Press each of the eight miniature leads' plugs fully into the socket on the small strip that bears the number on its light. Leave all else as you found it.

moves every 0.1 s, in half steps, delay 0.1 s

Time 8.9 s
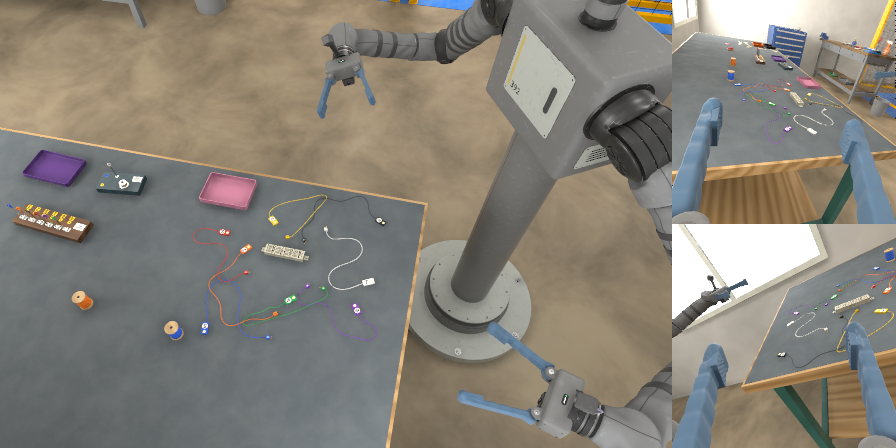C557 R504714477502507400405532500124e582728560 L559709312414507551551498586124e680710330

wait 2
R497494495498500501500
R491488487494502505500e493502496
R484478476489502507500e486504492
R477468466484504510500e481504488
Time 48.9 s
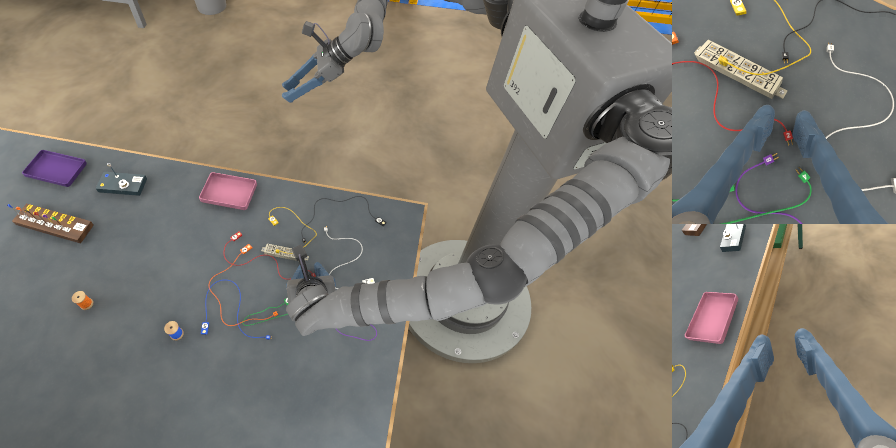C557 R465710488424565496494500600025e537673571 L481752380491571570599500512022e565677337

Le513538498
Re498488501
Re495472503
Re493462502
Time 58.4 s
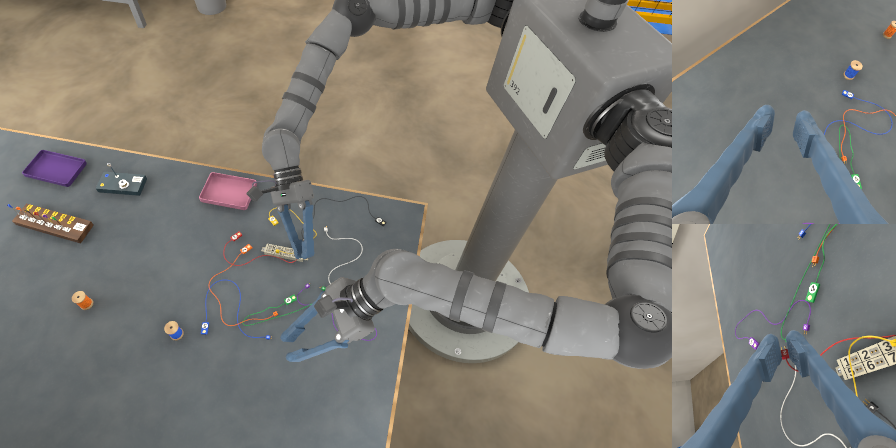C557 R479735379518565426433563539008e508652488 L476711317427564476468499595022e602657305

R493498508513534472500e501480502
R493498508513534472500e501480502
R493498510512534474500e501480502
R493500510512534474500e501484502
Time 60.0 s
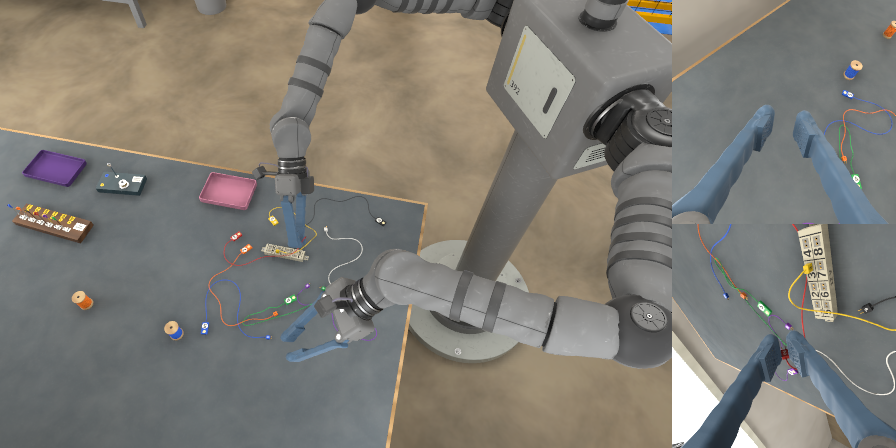C557 R474735387502576435535560572008e510639488 L476711317427564476468499595022e602657305

R495500511507536477500e503486497
R494502513507538477500e503486497
R495502511508538475500e504486495
R493500510507538477500e504488495
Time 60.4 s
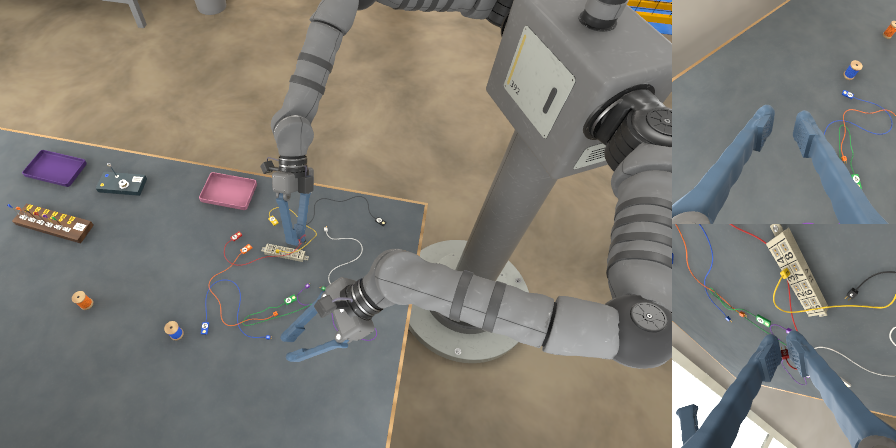C557 R473735389498579439560550563008e510637488 L476711317427564476468499595022e602657305

R493502510507538477500e503490497
R492502512505538476500e502492499
R495504511504538478500e502492499
R495504511504538478500e502494499
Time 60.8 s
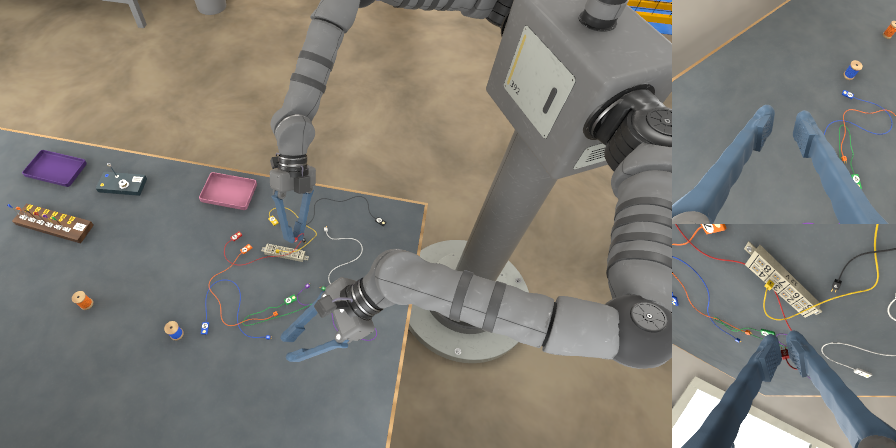C557 R472736391496581442579538547008e511635488 L476711317427564476468499595022e602657305

R495504511504540478500e502494499
R493504510504540478500e501496498
R493504510504540478500e501496496
R493506508504540478500e501498496
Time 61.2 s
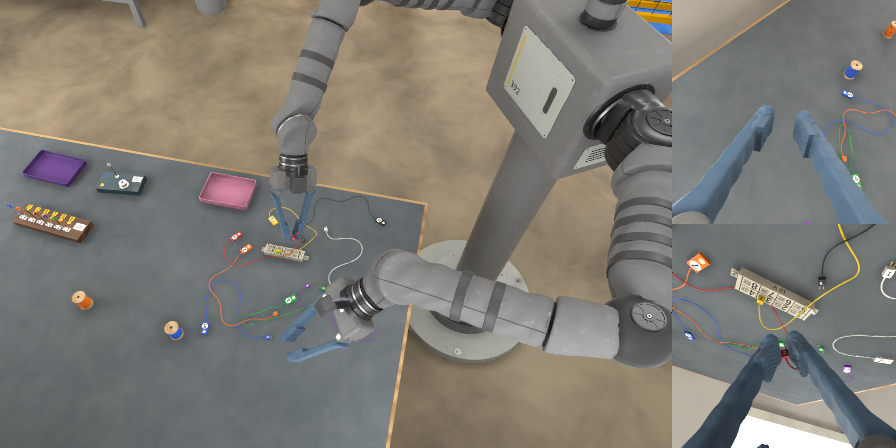C557 R471737393493584446593525526008e511635487 L476711317427564476468499595022e602657305

R493506508504540480500e501500496
R493508508502540480500e501502498
R493510508502540480500e499504496
R494514506502540480500e501504490
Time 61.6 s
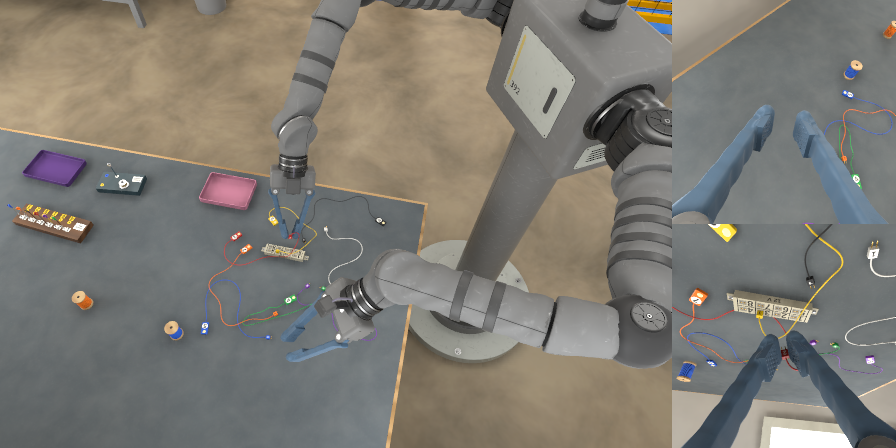C557 R469738394491586450599512502008e511635487 L476711317427564476468499595022e602657305

R494516505504540480500
R493522504503538482500
R492528500502528488500
R492536498
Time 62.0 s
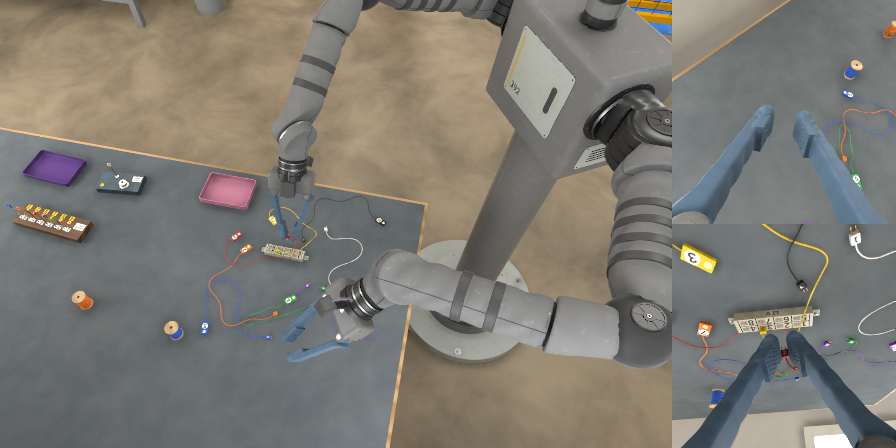C557 R468742395489588453598501479008e512636483 L476711317427564476468499595022e602657305

R495528496
hold
hold
hold
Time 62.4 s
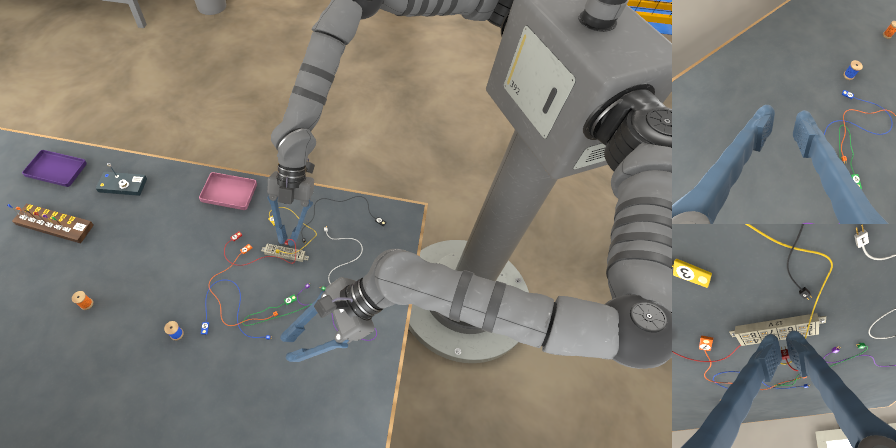C557 R467745395489588454597500477008e511639482 L476710317427564476468499595022e602657305

R502506501500494494500
R501510502500490487500e487548523
R501512504499488483500e483566528
R501512504497488482500e487568523
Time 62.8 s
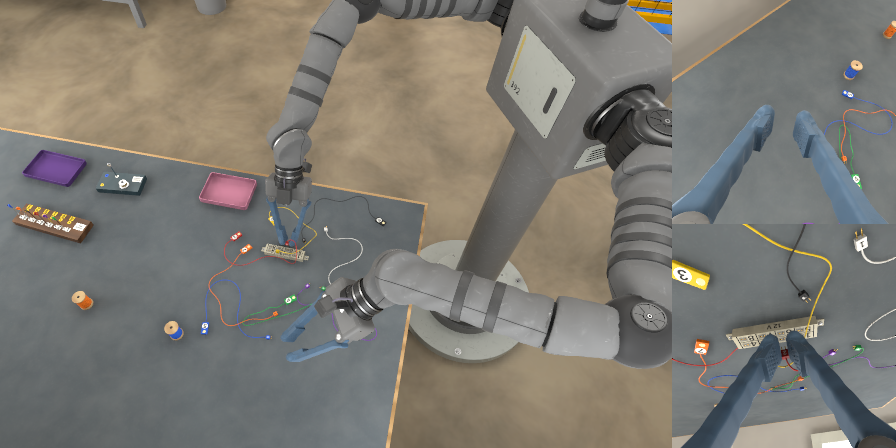C557 R468747395497588453598494482008e510645484 L476711317427564476468499595022e602657305

R501514504498490487500e492554514
R499518502e496538505
R500516500e499522502
R500512500e500512500
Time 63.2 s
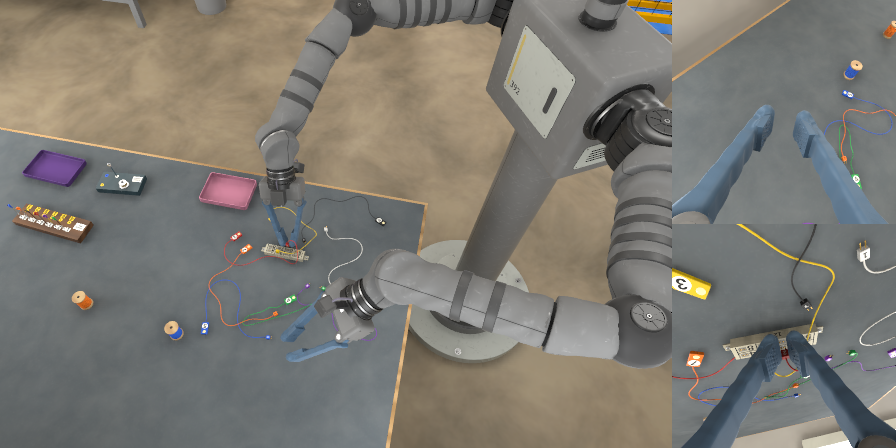C557 R468749395504588452598488487008e509653486 L476711317427564476468499595022e602657305

R500508500e500508500
R500508500
R500506500
R500506500
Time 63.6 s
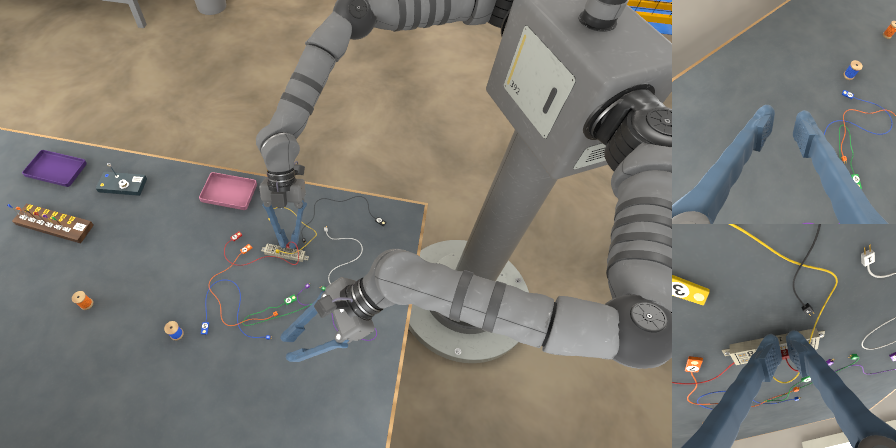C557 R468751395504588452598488486008e509654486 L476711317427564476468499595022e602657305

R500506500
hold
hold
R500500500
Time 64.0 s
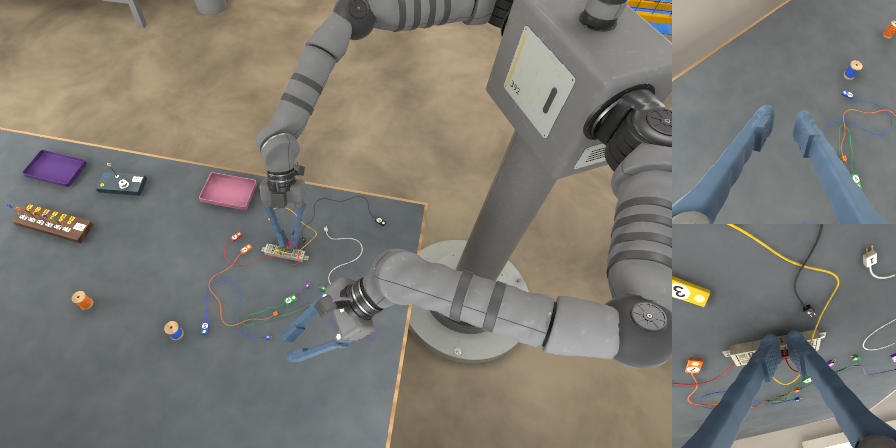C557 R468751395504588452598489486008e509654486 L476711317427564476468499595022e602657305

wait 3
R500500500500500500497
hold
hold
R500500500500500500506
hold
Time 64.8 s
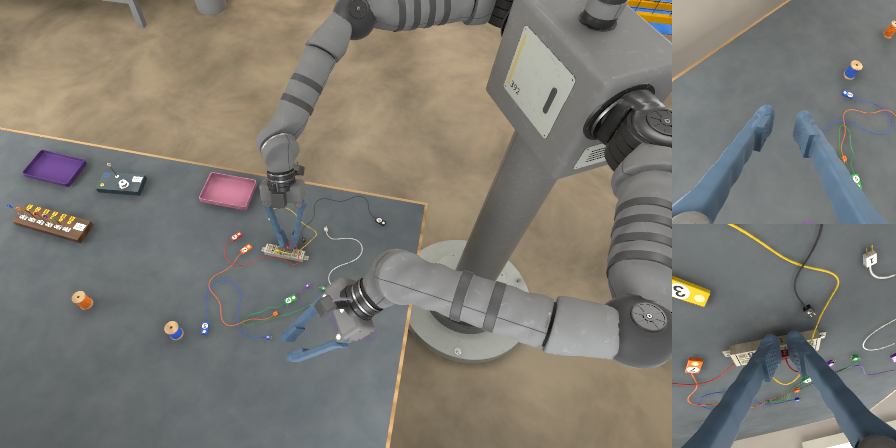C557 R468751395504588452598489486007e509654486 L476711317427564476468499595022e602657305

hold
hold
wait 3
R502506501
R502512499
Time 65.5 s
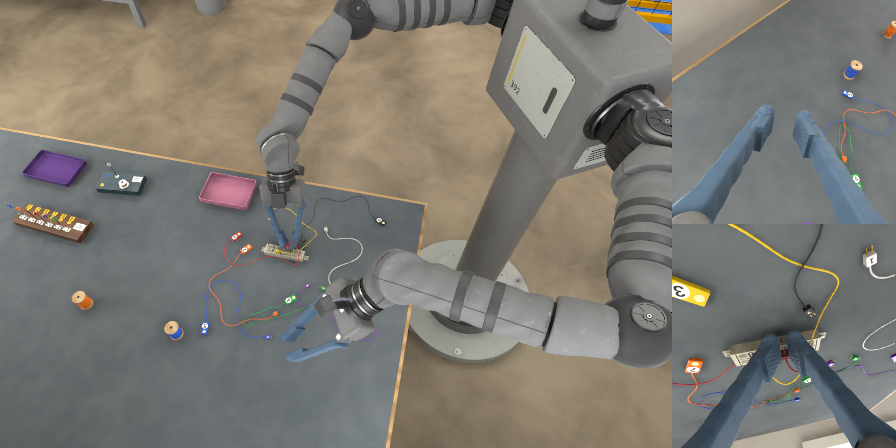C557 R468751395504588452598489486007e509654486 L476711317427564476468499595022e602657305

hold
hold
R504514501
hold
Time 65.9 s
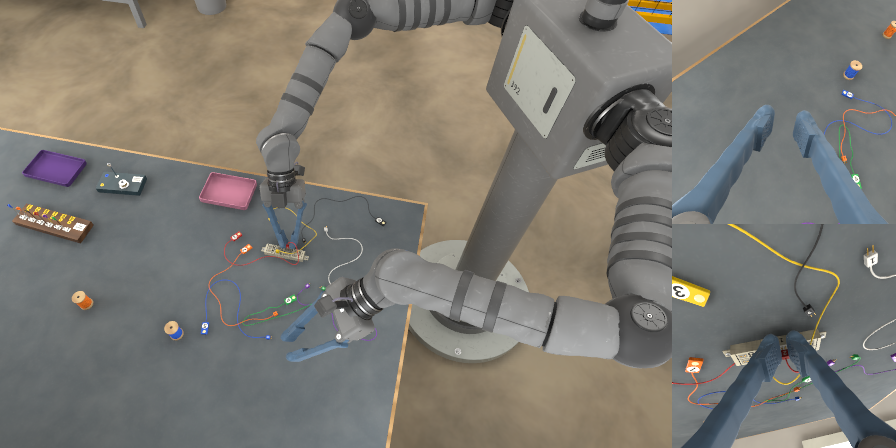C557 R468751395503587452598489486007e509654487 L476710317427564476468499595022e602657305

hold
R500500500500500500500
hold
hold
hold
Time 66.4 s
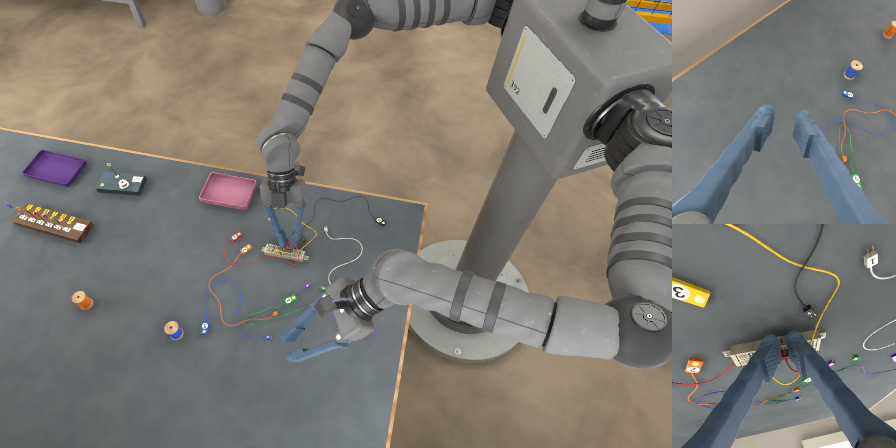C557 R468751395503587452598489486007e508654487 L476711317427564476468499595022e602657305

R498500499500500500510
R498500499500500500506
hold
hold
hold
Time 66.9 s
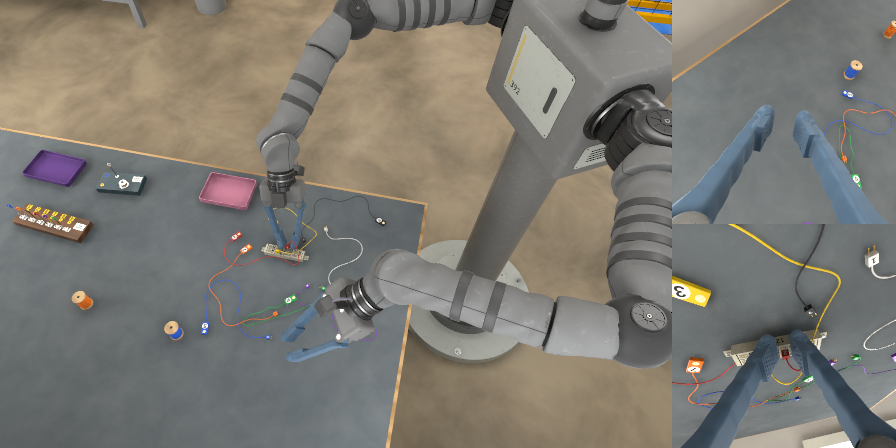C557 R467751395503587452598489486017e508655487 L476711317427564476468499595022e602657305

hold
hold
hold
hold
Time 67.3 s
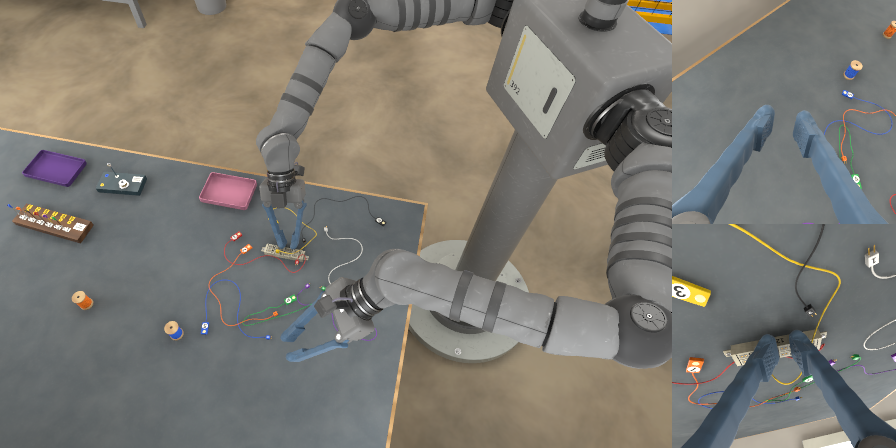C557 R467751395503587452598489486013e508655487 L476711317427564476468499595022e602657305

R499496496501502502500
R499490491503504505500
R496486484503508509500
R496486480504510514500
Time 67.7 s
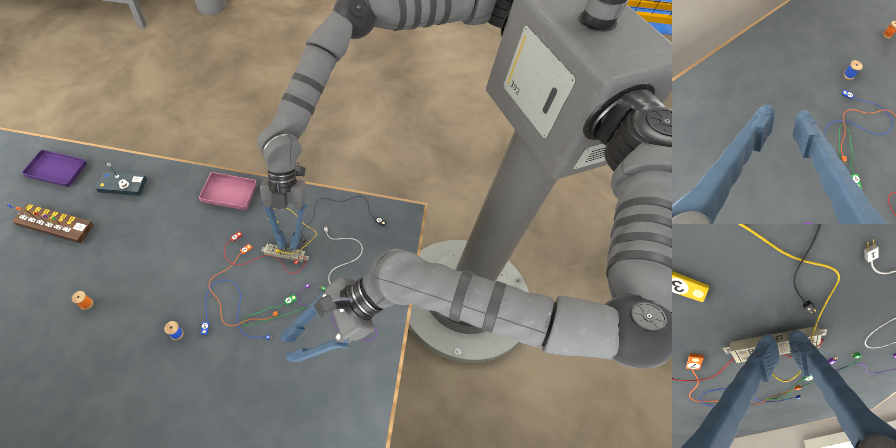C557 R467750394499588453598492484013e509652485 L476711317427564476468499595022e602657305

R496492480504510514500
R495496482502510513500
R495500490
hold
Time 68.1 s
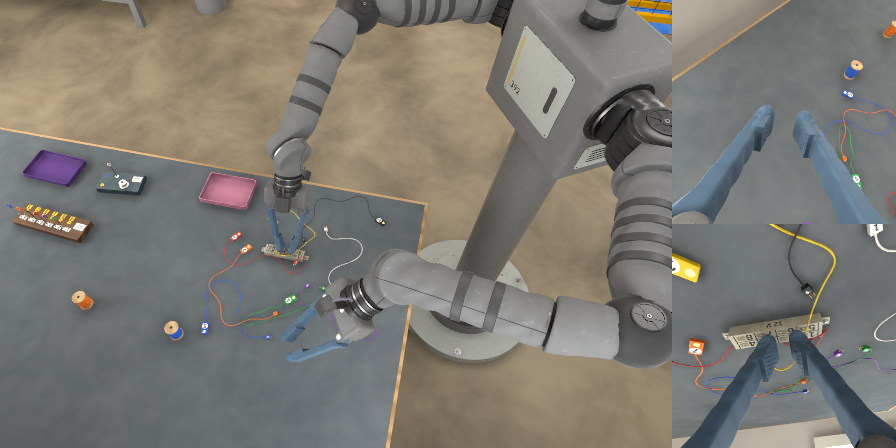C557 R466749391490588454598500478013e510647480 L476711317427564476468499595022e602657305

hold
hold
hold
hold
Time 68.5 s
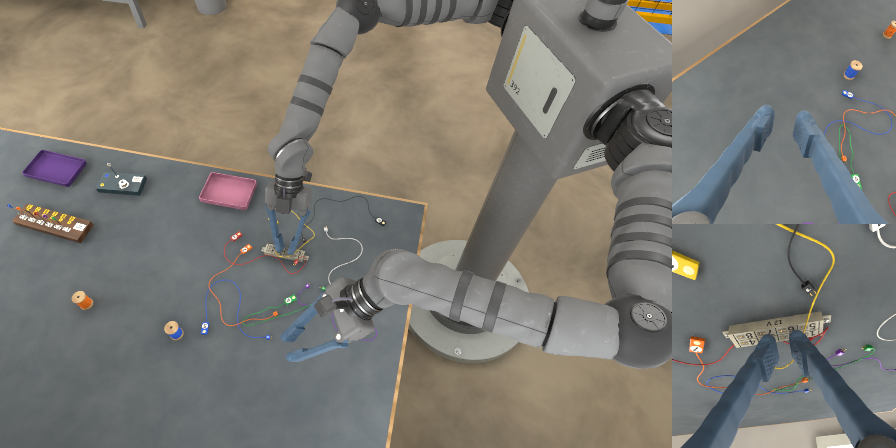C557 R466749391489588454598500478013e511646480 L476711317427564476468499595022e602657305

R502482507500500500511 L500500500500500500503
R505462516
R505432531
R509416538
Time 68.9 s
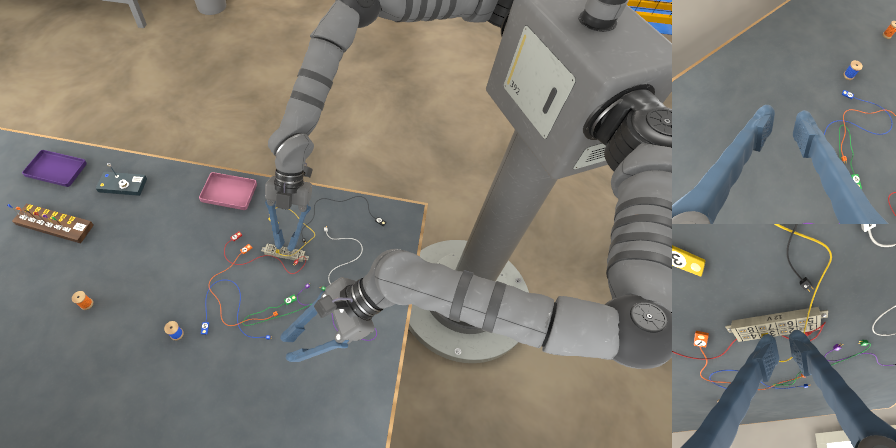C557 R467743393489588454597500478022e511640483 L476710317427564476468499595022e602657305

R508420534
R509442526
R504470514
hold
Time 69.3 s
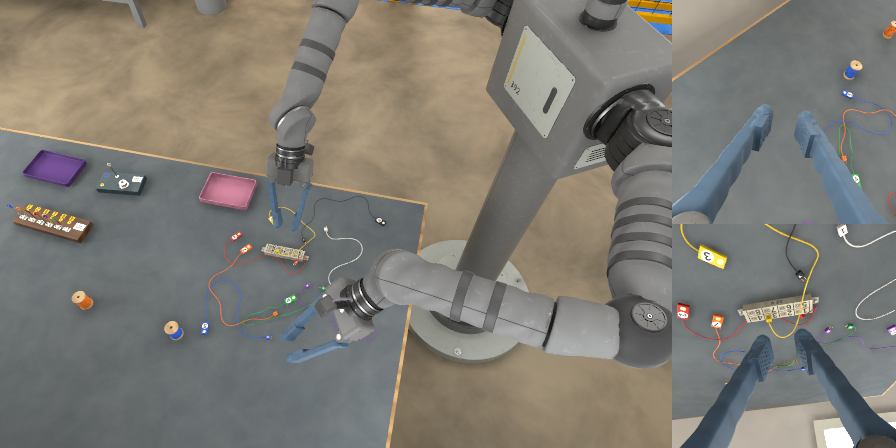C557 R468731398489588454597501478024e512630490 L476711317427564476468499595025e602657305

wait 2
R500500500
hold
R501500496
R505498491498496501500
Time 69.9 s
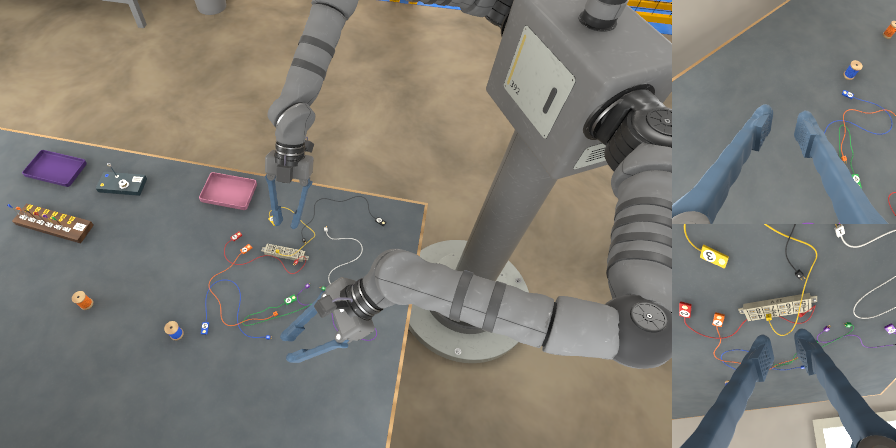C557 R468731398489588454598500478024e512630490 L476711317427564476468499595025e602657305

R509498478493490502500
R514496467488486505500e496512501
R518494455485480508500e497512497
R521488444479476513500e497514495
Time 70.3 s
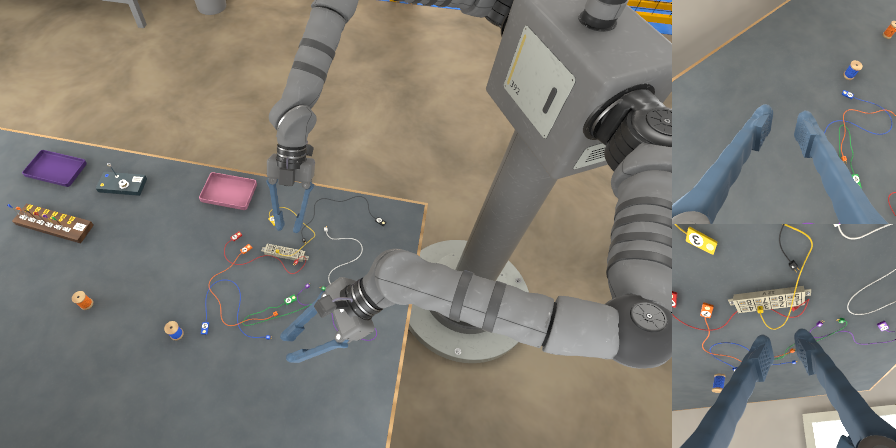C557 R470730393491585448599502486024e511632490 L476711317427564476468499595025e602657305

R525486432476474516500e495520496
R527482427473472519500e495526496
R528478421470472524500e495530496
R525470418466472529500e495532496
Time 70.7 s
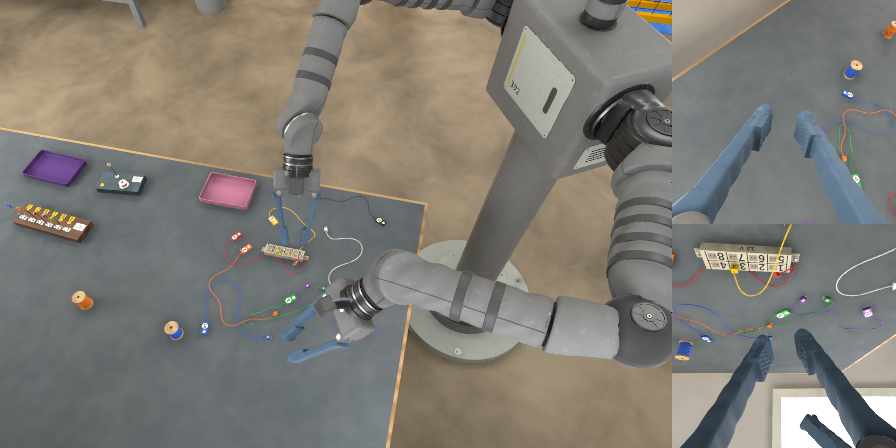C557 R475727380492575434599512502024e510636488 L476711317427564476468499595025e602657305

R521466417465474533500e493536496
R514458419465476540500e493540496
R511456422466482544500
R503454430468486549500
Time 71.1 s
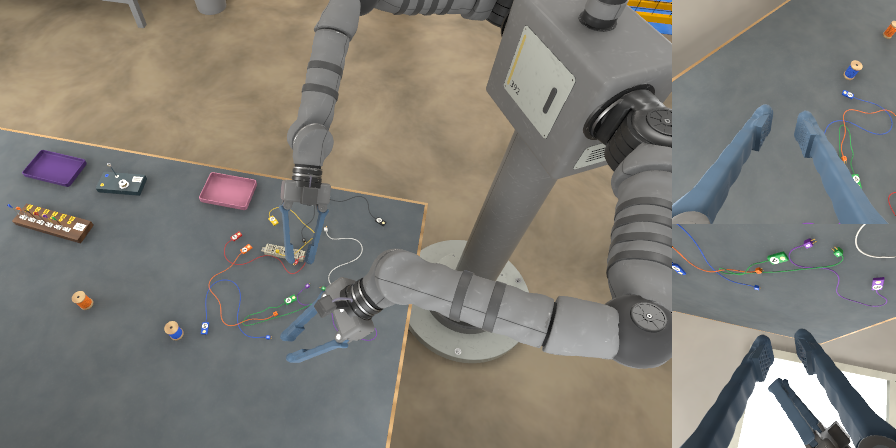C557 R478720365488557419592537512024e509642487 L476711317427564476468499595025e602657305

R495456440474492553500e494548498
R486458450479500556500e497550497
R478466464485506556500e497552497
R470474476495512559500e499554498
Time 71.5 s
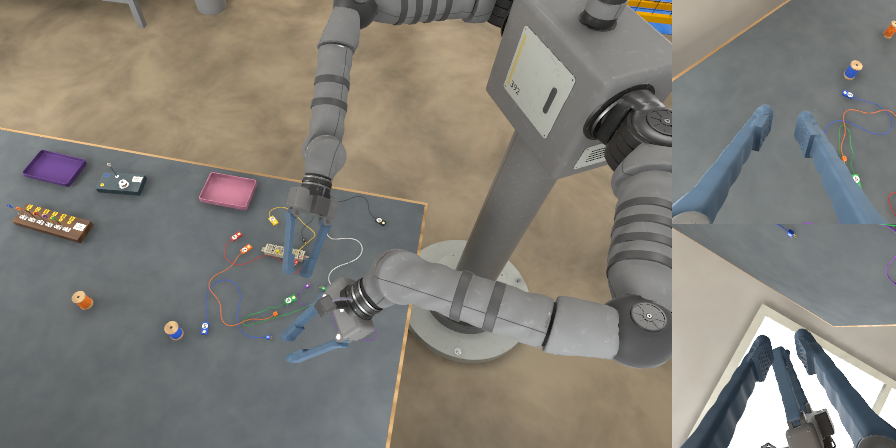C557 R476712355474539412574567507024e509650486 L476710317427564476468499595025e602657305

R465484491503516557500e499554498
R465498504514518557500e501554498
R466510517524520553500e502554499
R467522526534520548500e502556499
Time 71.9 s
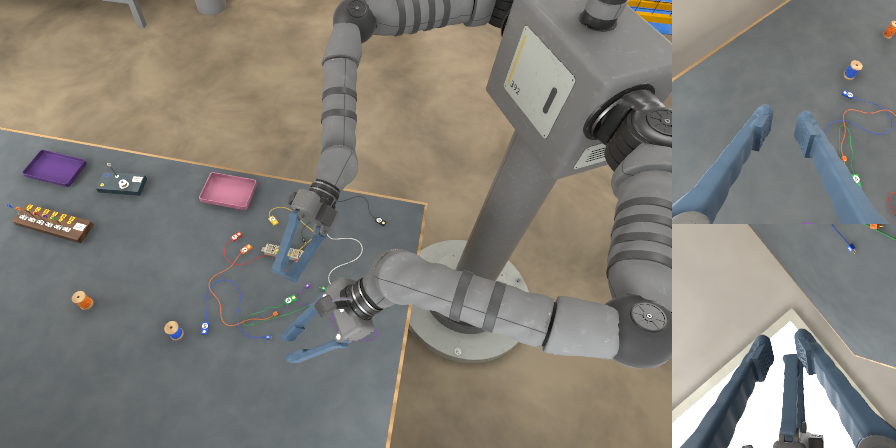C557 R470711355453531418547588506024e509659486 L476710317427564476468499595025e602657305

R472534536544518543500e505554497
R478538539550516540500e506550494
R481534536557512538500e508544486
R484528533560508535500e511538478
